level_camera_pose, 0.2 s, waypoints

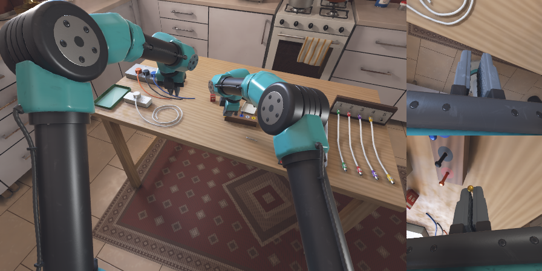R 109 627 742, -11 97 20, 1 20 -98, 3. L -111 484 704, 4 97 24, 99 0 -16, 13. Camera 702, 0 72 69, 100 0 0
R527657435489597520501520402003 L472621426504597524599500484013

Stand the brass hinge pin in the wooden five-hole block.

R532654435509596526523524406000
